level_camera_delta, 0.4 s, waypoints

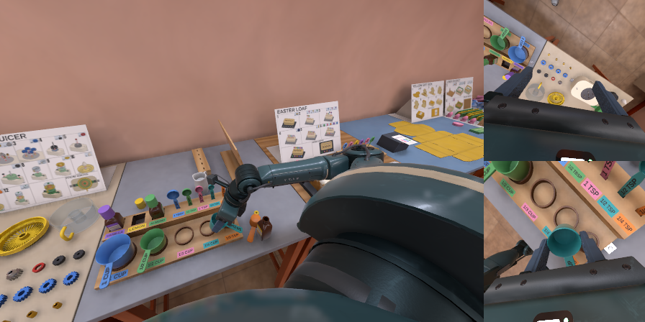R -75 480 300, -43 90 -1, 19 11 98, 55. L -505 166 3, 1 100 -1, -77 0 -64, 110. Base. Head -40 38. Camera 567, 0 61 79, 100 0 0

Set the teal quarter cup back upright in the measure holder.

R474500509491566472490 L500500500 B500500500 E500500
